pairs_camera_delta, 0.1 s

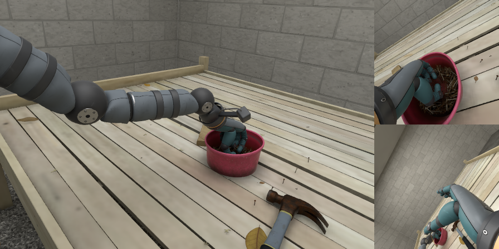R 136 19 52, -2 -57 82, 100 -1 2, 96, tips 15 -12 123, 21 106 124, 4 106 125, -13 107 122, -28 104 102. L 139 89 734, 13 92 37, -66 36 -66, 6, tips 17 -32 107, 18 -62 108, 6 -44 71, -10 -40 63, -22 -39 57. Camera 858, 5 -91 -42

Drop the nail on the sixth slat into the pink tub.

R: rotation rx=+0.1 ry=+0.1 rz=-0.1 | L: position x=+0 y=+0 z=+0 grip=+1 thumb thumb_x=+0 thumb_y=+1 thumb_z=+0 index index_x=+0 index_y=+0 index_z=+0 middle middle_x=+0 middle_y=+0 middle_z=+3 ring ring_x=+0 ring_y=+0 ring_z=+4 little little_x=+1 little_y=+0 little_z=+3
